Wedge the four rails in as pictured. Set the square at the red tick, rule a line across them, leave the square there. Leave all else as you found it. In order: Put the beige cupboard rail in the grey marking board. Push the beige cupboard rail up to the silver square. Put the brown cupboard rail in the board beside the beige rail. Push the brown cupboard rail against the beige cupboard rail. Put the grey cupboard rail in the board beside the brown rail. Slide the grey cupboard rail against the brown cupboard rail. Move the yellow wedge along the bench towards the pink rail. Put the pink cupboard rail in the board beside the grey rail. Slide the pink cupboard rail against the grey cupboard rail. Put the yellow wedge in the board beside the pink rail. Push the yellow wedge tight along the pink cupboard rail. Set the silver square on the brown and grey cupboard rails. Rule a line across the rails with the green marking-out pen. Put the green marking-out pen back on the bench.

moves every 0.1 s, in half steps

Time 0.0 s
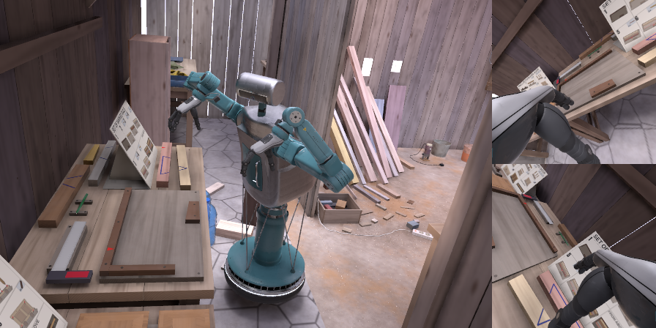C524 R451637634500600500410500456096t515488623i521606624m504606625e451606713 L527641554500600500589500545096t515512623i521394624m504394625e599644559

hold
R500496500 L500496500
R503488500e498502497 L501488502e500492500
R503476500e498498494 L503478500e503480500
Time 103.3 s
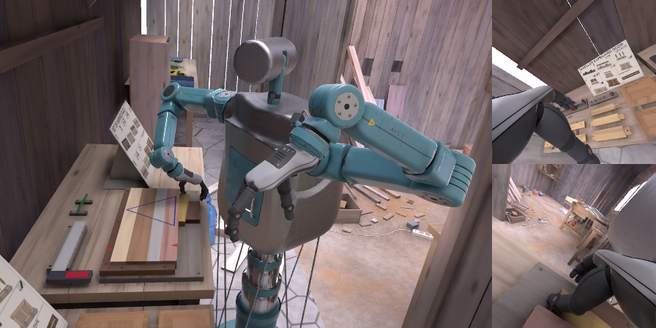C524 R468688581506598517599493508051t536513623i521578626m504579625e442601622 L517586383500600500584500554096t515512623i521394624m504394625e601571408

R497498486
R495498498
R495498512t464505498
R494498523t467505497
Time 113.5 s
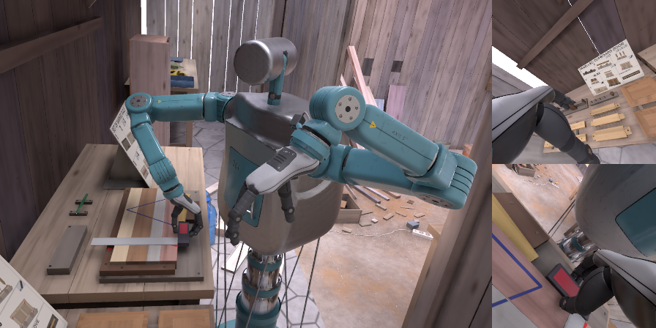C524 R468683513485598485597517515036t515521624i519572626m504572626e421601569 L517587382500600500584500554096t515512623i521394624m504394625e601571408

Rt500494500i499504500m500505500
Ri501506499m500507499
Rt500497500i502506499m500505499
Ri502501500m500501500
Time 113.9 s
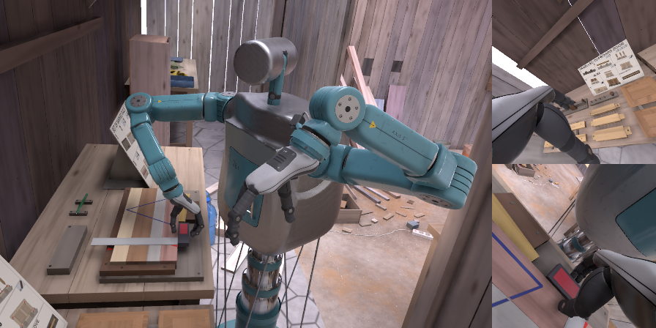C524 R468683513485598485597517515046t514516624i520578625m504578625e421601569 L517587382500600500584500554096t515512623i521394624m504394625e601571408

Rt501501500
R500498500499502507500
R499496503499504514500
R496494502497502515500
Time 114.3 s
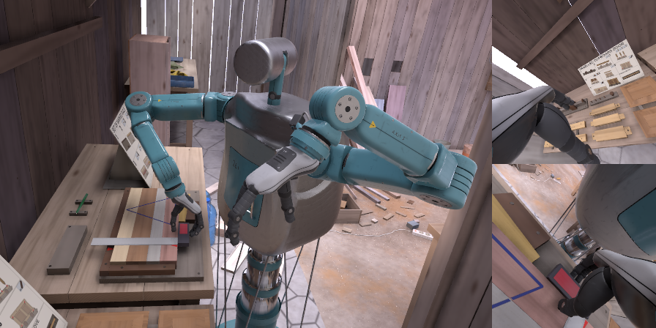C524 R467682514479596485596524513044t515517624i521576626m504577625e421599569 L517587382500600500584500554096t515512623i521394624m504394625e601571408

R494494501497502511500
R491498500499502507500e498486496
R490500498
R490500498
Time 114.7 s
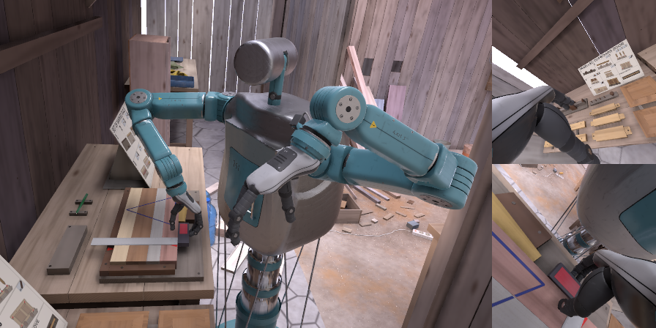C524 R466682513475595484595527512047t515517624i521579626m504579626e421597568 L517587382500600500584500554096t515512623i521394624m504394625e601571408

Ri500496499m501497499
Ri500495499m501496499
Ri500494499m501495499
Ri500493499m500494499
R497500499
R498498501i500492499m500493499
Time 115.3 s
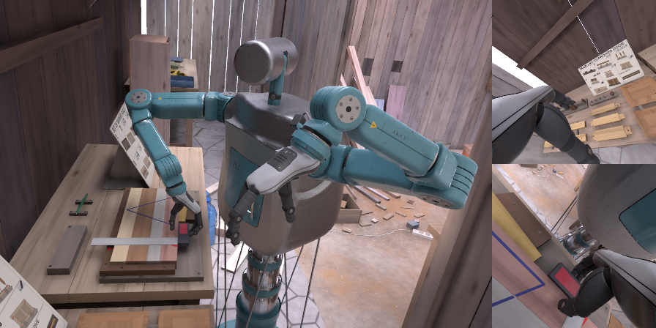C524 R466682513475595484595527512047t515517624i521579625m504579625e421597568 L517587382500600500584500554096t515512623i521394624m504394625e601571408

R501488502
R503476501i500492500m500494499
R504464500
R506454499
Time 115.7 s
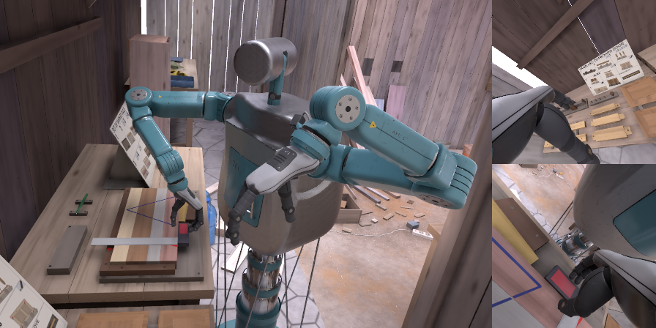C524 R467677514474595484595528512040t515517624i521572625m504573625e421595569 L517586382500600500584500554096t515512623i521394624m504394625e601571408

R507452501i500501500m500502500
R504456500i500505500m500504501
R503468501
R500480500
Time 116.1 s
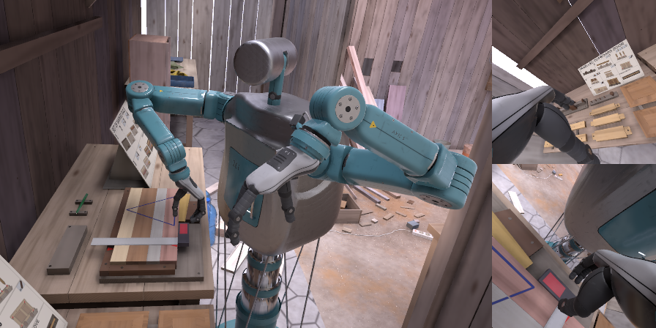C524 R468668514474595484595528512043t515518624i521575625m504575625e421590570 L517587382500600500584500554096t515512623i521394624m504394625e601571408

R500492500
Ri500501500
hold
hold
B500499497
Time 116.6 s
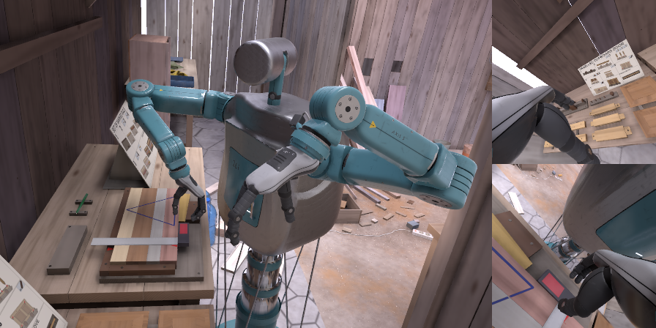C524 R468667514474595484595528512044t515518624i521576625m504576625e421589570 L517587382500600500584500554096t515512623i521394624m504394625e601571408

B500496489
B500491477
B501487465
B501483454
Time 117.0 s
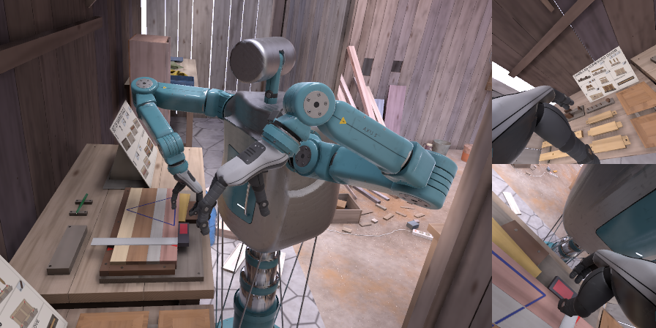C524 R465667524473595486596528504044t515518624i521576625m504576625e422589581 L502587388500600500588500547096t515512623i521394624m504394625e591571407

B501480445
B500478438
B500476432
B500474428
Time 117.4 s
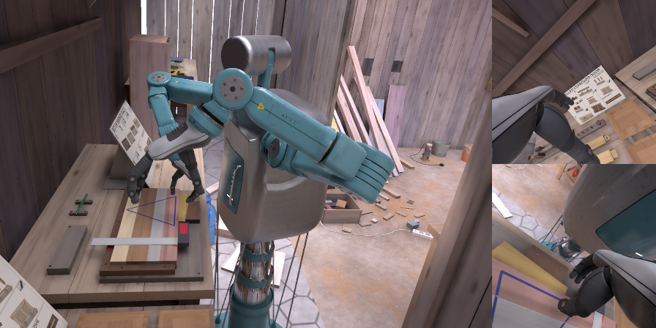C524 R461667547471595492595528485044t515518624i521576625m504576625e429589610 L470587407500600500596500528096t515512623i521394624m504394625e562571407

B500473426
B500473426
B501474428
B501476432
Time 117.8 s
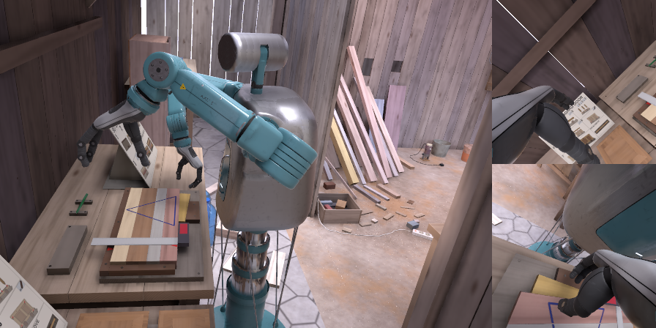C524 R461667575470595499589528464044t515518624i521576625m504576625e446589644 L438586437500600500600500505096t515512623i521394624m504394625e528571416

B500478438
B500481446
B500484455
B501488465
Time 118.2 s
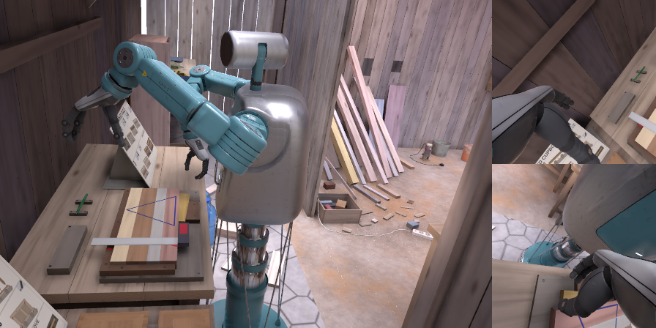C524 R466667594470595503582528450044t515518624i521576625m504576625e463589666 L421586461500600500599500489096t515512623i521394624m504394625e504571427

B501492476
B500496488
hold
hold
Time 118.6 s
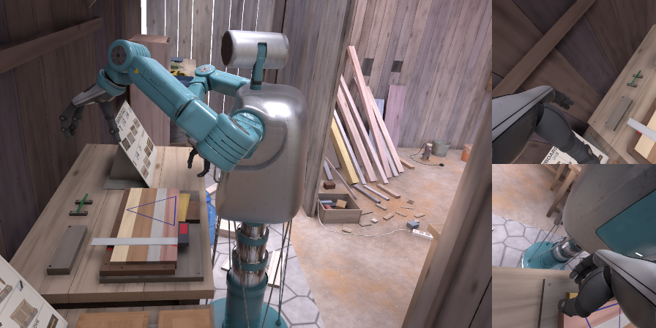C524 R467667597470595504580528447044t515518624i521576625m504576625e468589671 L418586466500600500599500486096t515512623i521394624m504394625e498571431

hold
hold
hold
hold
hold
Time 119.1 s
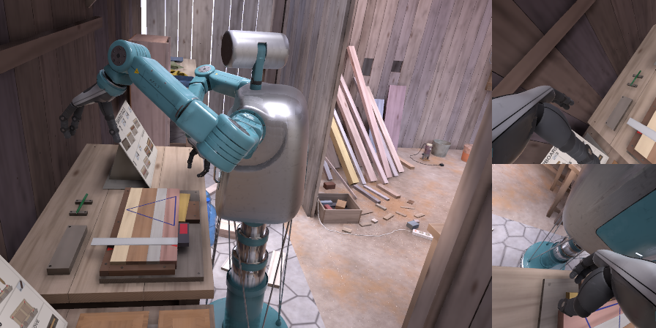C524 R467667597470595505580528447044t515518624i521576625m504576625e468589671 L418587466500600500599500486096t515512623i521394624m504394625e498571430

hold
E507500
E526500
E553501
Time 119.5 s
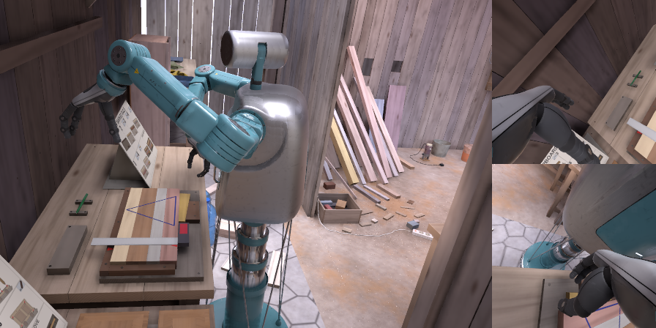C524 R467667597470595505580528447044t515518624i521576625m504576625e468589671 L418587466500600500599500486096t515512623i521394624m504394625e498571430

E582501
E609502
E632502
E649503
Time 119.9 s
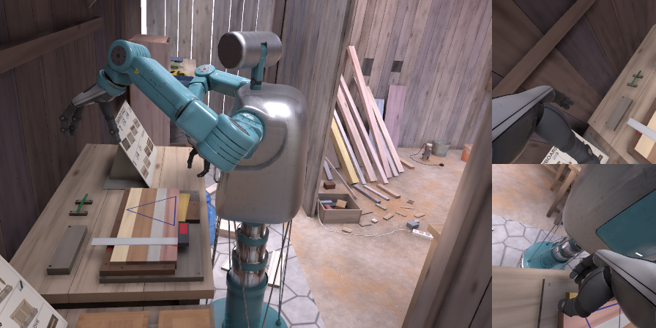C524 R467667597470595505580528447044t515518624i521576625m504576625e468589671 L418587466500600500599500486096t515512623i521394624m504394625e498571430

E659503
E662503
E656503
E643503
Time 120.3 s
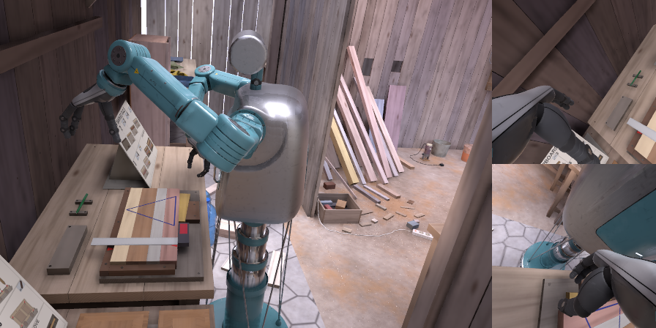C524 R467667597470595505580528447044t515518624i521576625m504576625e468589671 L418587466500600500599500486096t515512623i521394624m504394625e498571430

E623502
E598502
E568501
E538501
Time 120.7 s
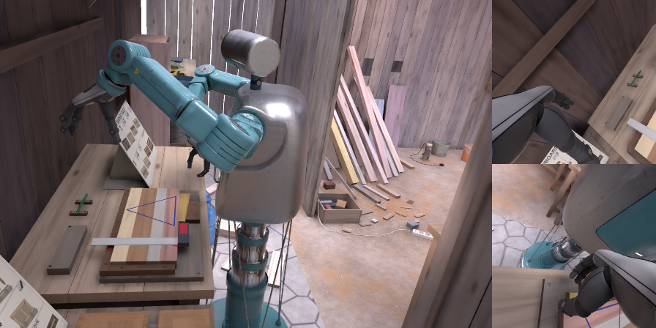C524 R467667597470595505580528447044t515518624i521576625m504576625e468589671 L418587466500600500599500486096t515512623i521394624m504394625e498571430

hold
hold
hold
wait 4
Li499500500m500510500
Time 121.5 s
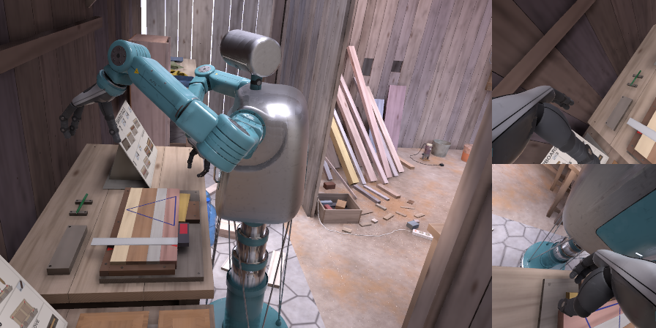C524 R467667597470595505580528447044t515518624i521576625m504576625e468589671 L418587466500600500599500486096t515512623i521394624m504394625e498571430

Li497500500m500534493
Li495500500m501555471
Li495500500m502551457
Lm502529460
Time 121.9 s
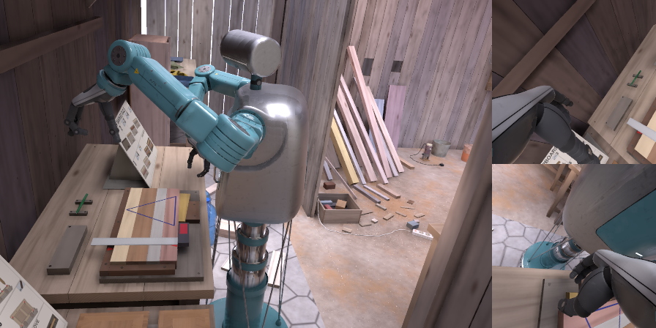C524 R467667597470595505580528447044t515518624i521576625m504576625e468589671 L418587466500600500599500486076t515512623i517395624m505447601e498571430

hold
Lm500503491
Lm500501494
hold
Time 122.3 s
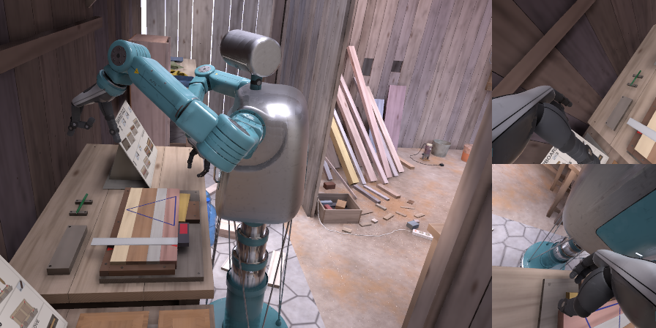C524 R467667597470595505580528447044t515518624i521576625m504576625e468589671 L418587466500600500599500486072t515512623i515395624m506457577e498571430

hold
hold
hold
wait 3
Le506492501
